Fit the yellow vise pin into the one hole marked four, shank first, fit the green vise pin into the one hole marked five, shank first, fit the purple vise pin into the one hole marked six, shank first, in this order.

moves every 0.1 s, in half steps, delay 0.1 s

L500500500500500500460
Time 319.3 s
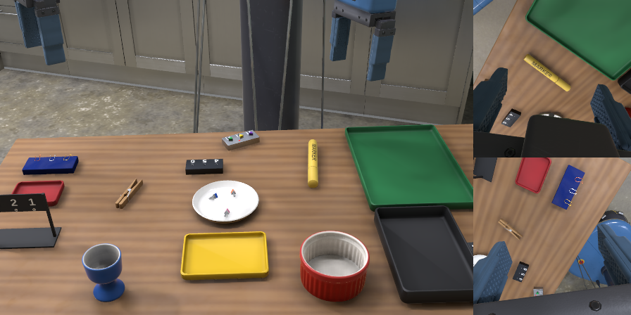C533 R422581456499600493443505582094e439543535 L546596465494600492543495410094e549563545

L499500502500504500460
L496502502499512497460
L490504501500526496500
L486506501500542493500
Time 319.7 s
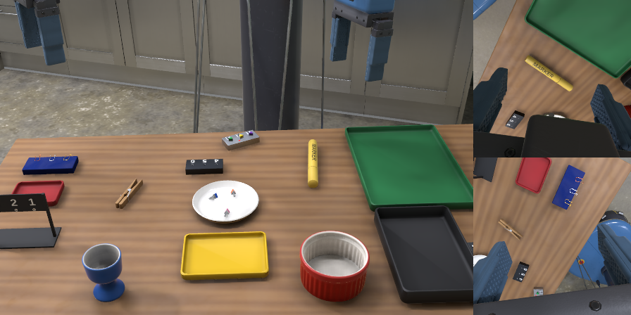C533 R422581456499600493443505582094e439543535 L545596465495600493533495406080e549563545

L482508503498554492460
L479510504498558492460
L480510502498560492460
L480510502499562490460
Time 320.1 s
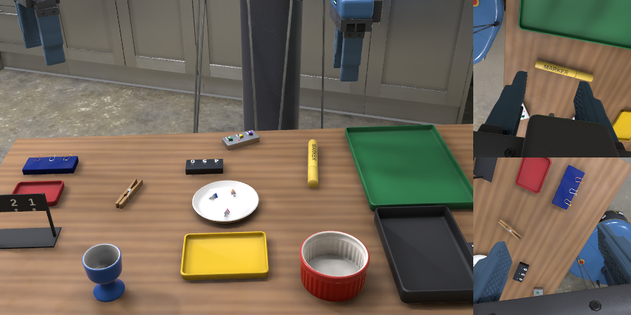C533 R422581456499600493443505582094e439543535 L541599465499600493490492401053e549563546

L480510502499562490460
L478510501498560492471
L478510501498560492500
L480510502499562490500
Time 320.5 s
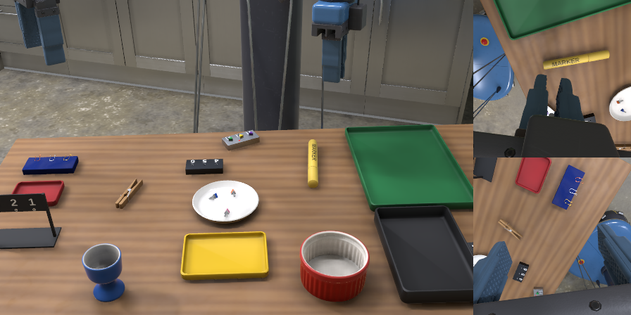C533 R422581456499600493443505582094e439543535 L536601466502600491445494417014e549563547

L478510501498562492500
L477510500494560494500
L476510502492560498500
L476510502490562501500
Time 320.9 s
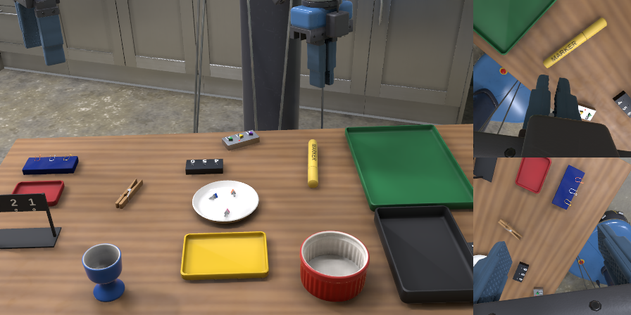C533 R422581456499600493443505582094e439543535 L531604466502599486413495452009e550563549

L475508499491562504500
L474508501491560504500
L474510501489560503500
L474510501489562503500
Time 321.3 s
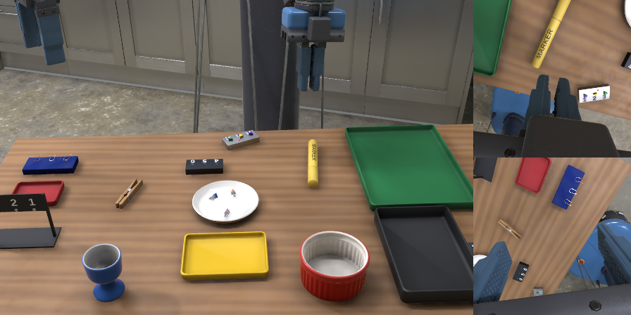C533 R422581456499600493443505582094e439543535 L525606466492598480400491497009e551563553

L473510502491562504500
L475510503490560505500
L475510503488560504500
L475508503489562503500
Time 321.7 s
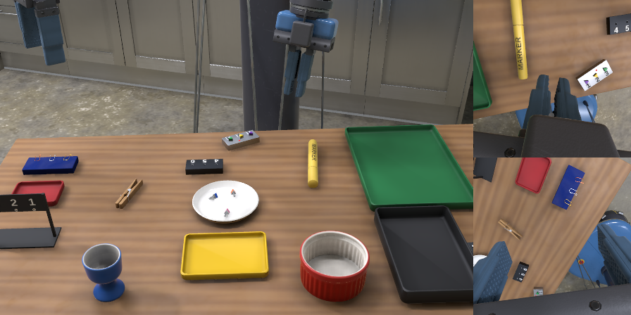C533 R422581456499600493443505582094e439543535 L519608466479595479411490544009e551563555

L477508503489562503500
L477508503489560503500
L479510504491560504500
L479510504491562504500
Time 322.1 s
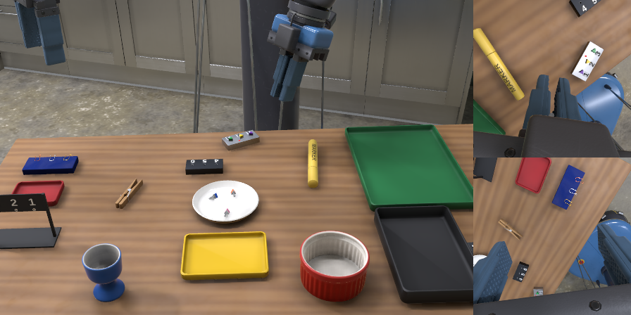C533 R422581456499600493443505582094e439543535 L514610467468593484441493580009e551563554

L481508505489562503500
L482508506489562503500
L479514508492560505500
L473522509496556507500
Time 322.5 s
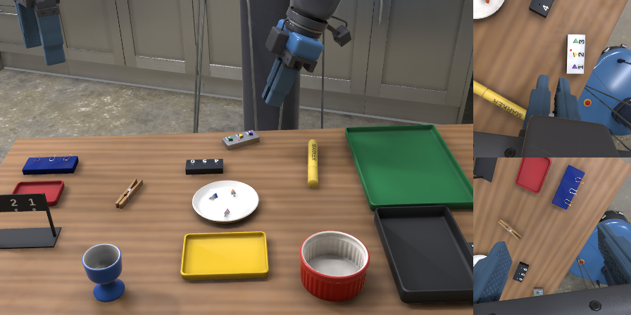C533 R422581456499600493443505582094e439543535 L510613468460592495484499599009e550563549

L472528511498552508500
L478528510499550509500
L486524508500544507500
L492520509500534504500
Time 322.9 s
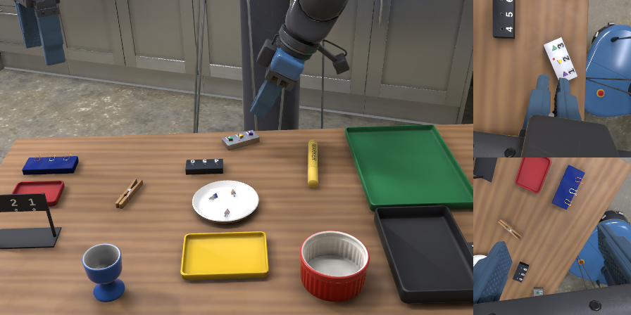C533 R422581456499600493443505582094e439543535 L505619470456589511522499598009e548563542

L494514506500524504500
L495508504501516503500
L499504502500508500500
hold
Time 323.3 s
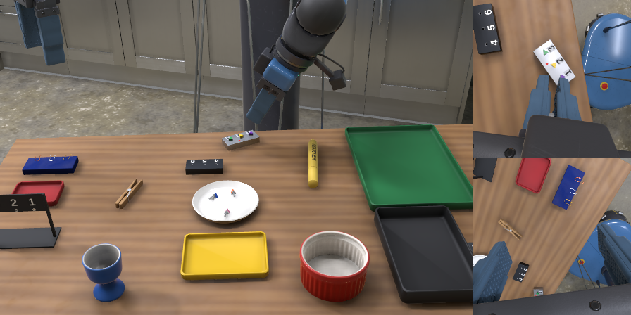C533 R422581456499600493443505582094e439543535 L504621471456588517535500594009e547562539

hold
L499500502
L495504504
L488508504
L479516508
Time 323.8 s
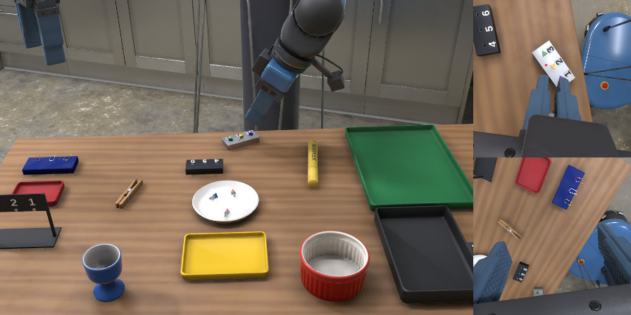C533 R422581456499600493443505582094e439543535 L503622472456588517535500594009e547562540

L470520510
L472522511
L476520509
L482518506
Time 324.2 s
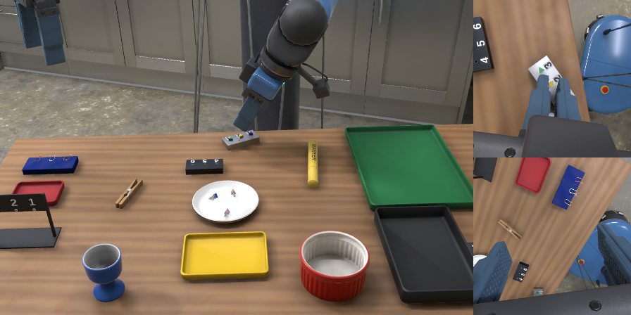C533 R422581456499600493443505582094e439543535 L497627474456588516535500594009e547562540

L491516504
L497514501
L499512502
L500508500
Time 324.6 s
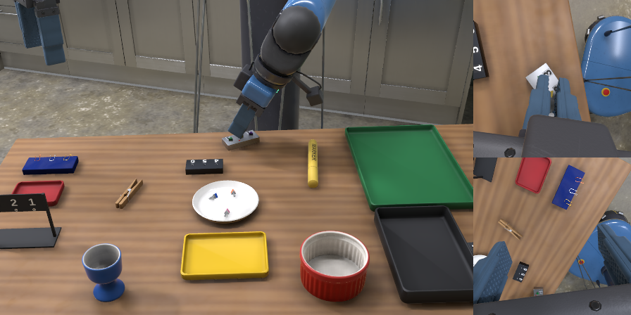C533 R422581456499600493443505582094e439543535 L495631475456588517535500594009e546562539

L500506500
hold
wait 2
L500500500500500500490
hold
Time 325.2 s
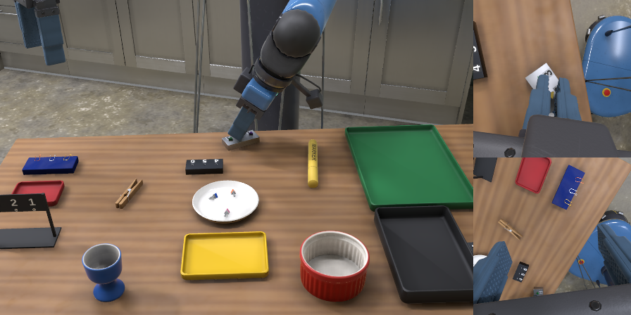C533 R422581456499600493443505582094e439543535 L495631475456588516535500594009e546562539

hold
hold
hold
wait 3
L500492500
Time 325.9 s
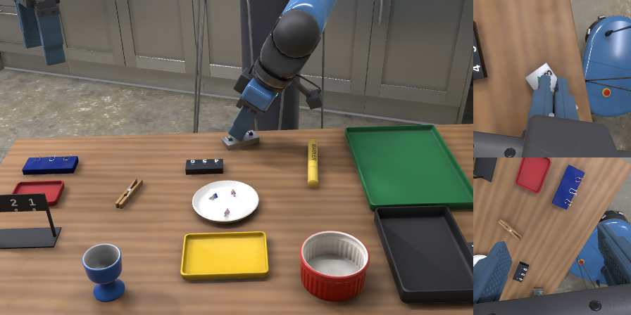C533 R422581456499600493443505582094e439543535 L495632475456588516535500594006e546562539

L500484500
L502476501
L499472497
L489472479
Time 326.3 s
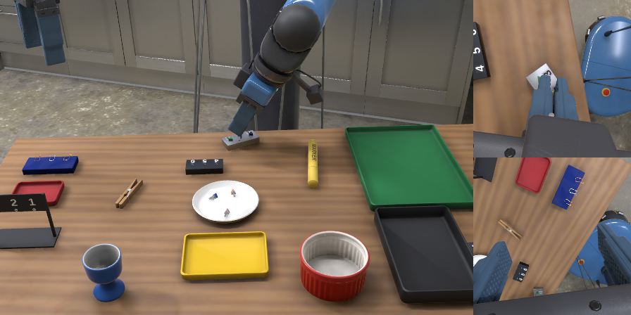C533 R422581456499600493443505582094e439543535 L495627474456588516535500594006e546562540

L477478458
L470488445
L469494439
L473498444
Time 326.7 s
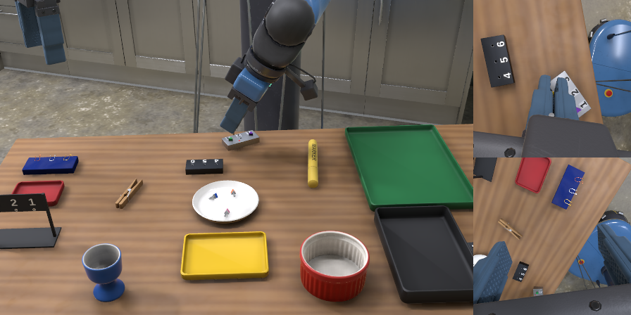C533 R422581456499600493443505582094e439543535 L490624465456588517535500594006e542560528

L479502454
L484504465
L486504473498498499500
L491510480
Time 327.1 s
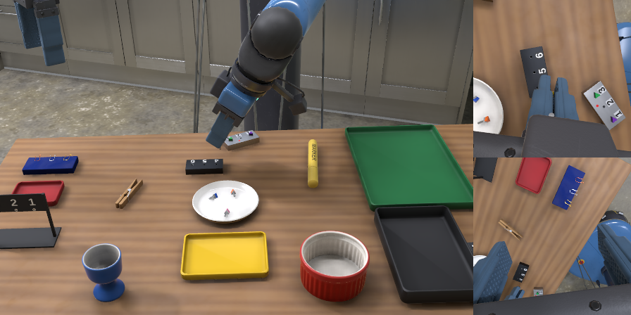C533 R422581456499600493443505582094e439543535 L485624455456588517535500594006e538557519

L495518490
L497516493
L499512497
hold
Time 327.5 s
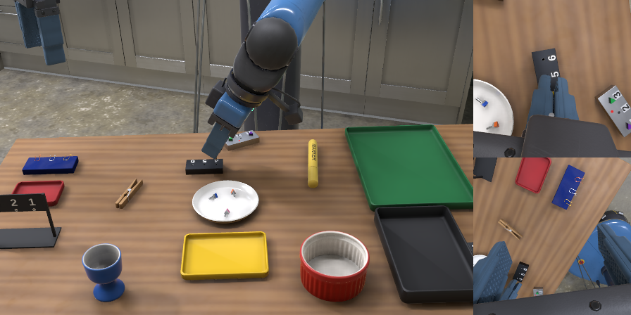C533 R422581456499600493443505582094e439543535 L484628453456588516534500594006e537556516

hold
hold
hold
hold
